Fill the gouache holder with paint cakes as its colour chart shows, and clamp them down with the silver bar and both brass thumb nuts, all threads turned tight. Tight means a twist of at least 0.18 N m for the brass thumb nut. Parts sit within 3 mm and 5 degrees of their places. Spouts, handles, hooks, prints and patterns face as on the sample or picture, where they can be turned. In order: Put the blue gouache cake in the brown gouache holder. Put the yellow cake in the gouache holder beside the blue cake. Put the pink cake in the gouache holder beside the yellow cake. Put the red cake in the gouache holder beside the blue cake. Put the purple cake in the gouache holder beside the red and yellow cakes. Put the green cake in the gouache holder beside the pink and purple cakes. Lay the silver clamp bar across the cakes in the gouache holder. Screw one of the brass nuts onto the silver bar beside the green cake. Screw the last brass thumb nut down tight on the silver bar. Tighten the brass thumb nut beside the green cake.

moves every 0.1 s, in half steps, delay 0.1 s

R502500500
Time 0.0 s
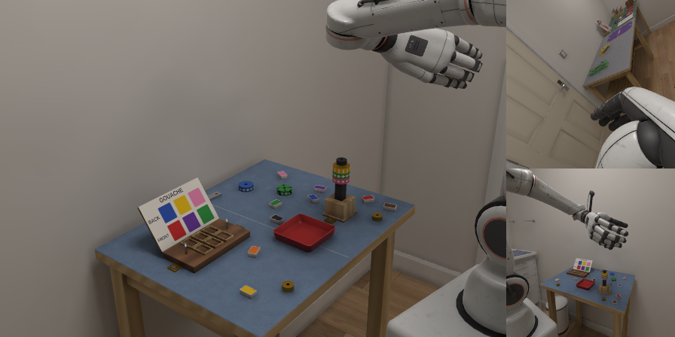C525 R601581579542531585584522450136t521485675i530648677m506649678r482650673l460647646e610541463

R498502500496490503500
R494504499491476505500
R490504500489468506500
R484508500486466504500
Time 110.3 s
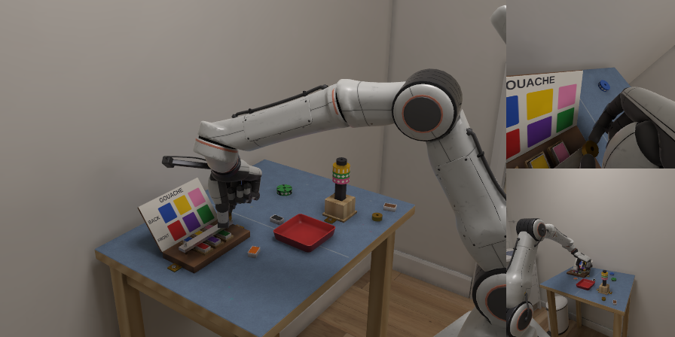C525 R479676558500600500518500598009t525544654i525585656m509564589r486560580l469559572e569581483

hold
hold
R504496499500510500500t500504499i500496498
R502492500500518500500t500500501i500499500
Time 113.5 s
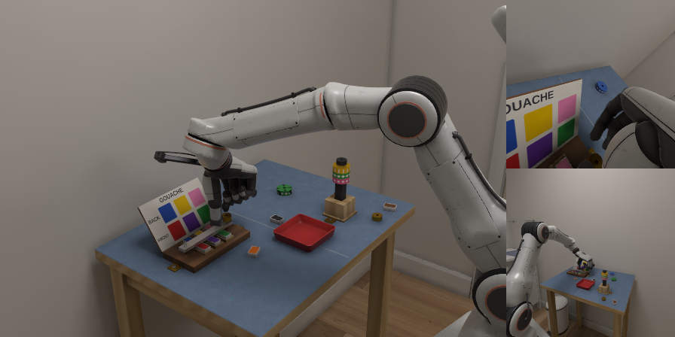C525 R475676561501600500526500596017t525539655i525593657m509562604r486557593l469556583e563585485

R508496456t501503499m500500501
R531498479t499499500l501500501
R542498484t498498501
R541498480i500498499
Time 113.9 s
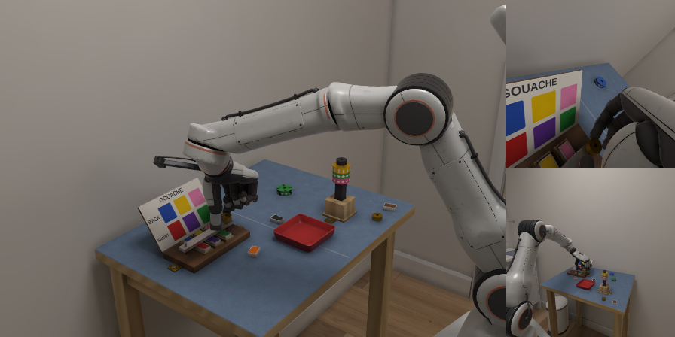C525 R479675554500600501526499596016t525541654i524596658m509562605r486557593l470555584e567581482

R535498515i500496498
R524500555i500496498
R497500545i500499500
R470498513r499500501
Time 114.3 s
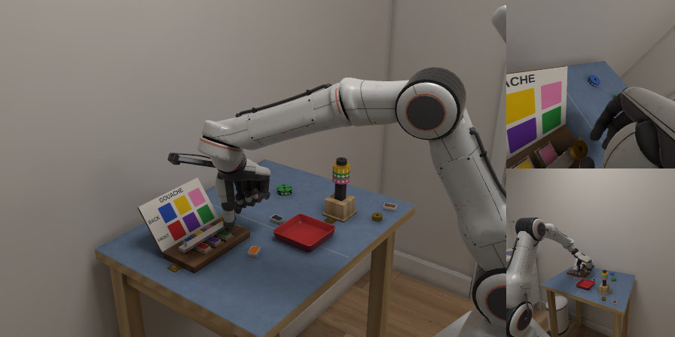C525 R483676560500600500526500596018t521538655i524593656m509562605r486557593l470556584e569581484

R459496508
R463498520t506505499
R471498494t506508498
R484498458t504509498
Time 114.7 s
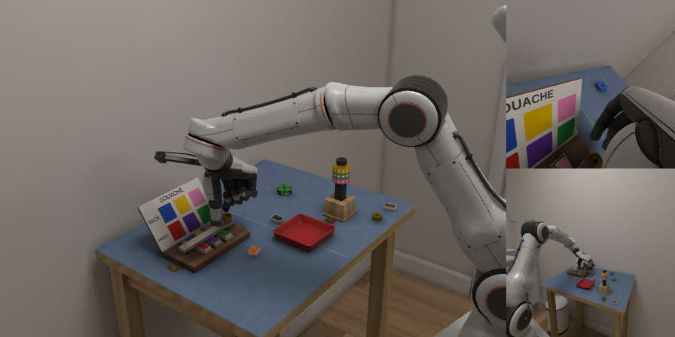C525 R475676561501600500526500596017t525539655i524593656m509562605r486557594l470556585e563585485

R508496456t501503499
R533498479t499499500
R542498484t498498501m500500501
R539498480
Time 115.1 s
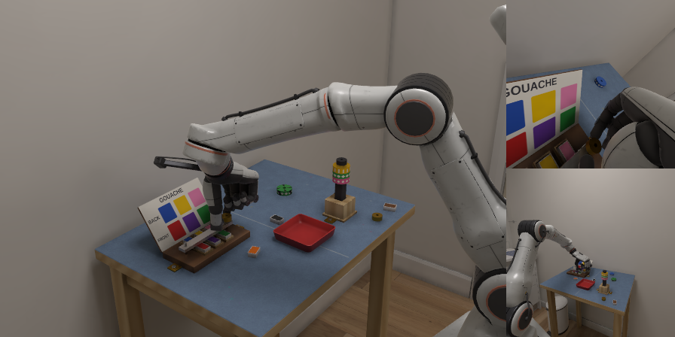C525 R479676555500600501526499596016t525541654i524596657m509562605r486557594l470556585e567581482

R535498515t499499500
R524500555i500496499
R497500545i500499500
R469498511
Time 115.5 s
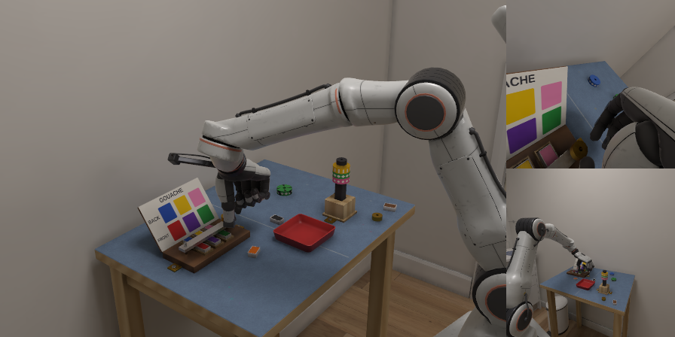C525 R483676560500600500526500596018t521538655i524592657m509562606r486557594l470556585e569581484

R459496510
R463498522t505505499
R477498510t505508499
R491498483t503509498
